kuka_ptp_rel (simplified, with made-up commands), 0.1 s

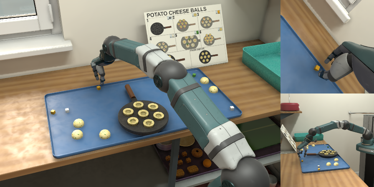R joints 23 60 43 40 0, 784 -290 55, 0 1 -100, 92 -39 -1, 15, tips 15 25 124, 15 68 125, 6 43 75. Torso joints 489. Base. Camera -2 562 775, 46 -68 -57, -83 -56 1

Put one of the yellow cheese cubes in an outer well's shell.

PTP_REL {A1 -0.24, A2 0.21, A3 0.69, A4 -1.14, A5 -0.12}
GRIP(15.9)
